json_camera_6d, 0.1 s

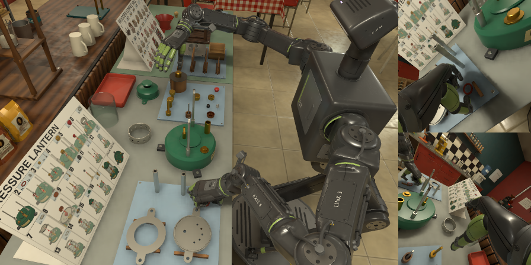R -102 -249 1028, -23 88 41, -41 29 -86, 96, tips 15 -12 123, 21 106 124, 4 106 125, -13 107 122, -28 104 102. L 20 231 900, -4 71 70, 97 19 -14, 27, tips 16 -18 106, 16 -76 108, 6 -44 74, -10 -40 66, -21 -39 60. Base. Camera 808, 5 -71 -71
{"right": {"position": [-0.102, -0.249, 1.028], "rotation": [0.880, 0.371, -0.297, -0.414, 0.289, -0.863], "gripper": 0.096, "thumb": [0.015, -0.012, 0.123], "index": [0.021, 0.106, 0.124], "middle": [0.004, 0.106, 0.125], "ring": [-0.013, 0.107, 0.122], "little": [-0.028, 0.104, 0.102]}, "left": {"position": [0.020, 0.231, 0.900], "rotation": [0.235, -0.677, 0.697, 0.971, 0.193, -0.139], "gripper": 0.027, "thumb": [0.016, -0.018, 0.106], "index": [0.016, -0.076, 0.108], "middle": [0.006, -0.044, 0.074], "ring": [-0.010, -0.040, 0.066], "little": [-0.021, -0.039, 0.060]}, "base": [0.000, 0.000, 0.000]}

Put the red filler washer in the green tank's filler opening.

{"right": {"position": [-0.102, -0.248, 1.027], "rotation": [0.880, 0.371, -0.298, -0.414, 0.288, -0.864], "gripper": 0.096, "thumb": [0.015, -0.012, 0.123], "index": [0.021, 0.106, 0.124], "middle": [0.004, 0.106, 0.125], "ring": [-0.013, 0.107, 0.122], "little": [-0.028, 0.104, 0.102]}, "left": {"position": [0.019, 0.235, 0.904], "rotation": [0.235, -0.677, 0.698, 0.971, 0.199, -0.134], "gripper": 0.026, "thumb": [0.016, -0.018, 0.106], "index": [0.016, -0.076, 0.108], "middle": [0.007, -0.044, 0.073], "ring": [-0.010, -0.041, 0.066], "little": [-0.021, -0.039, 0.060]}, "base": [0.000, 0.000, 0.000]}
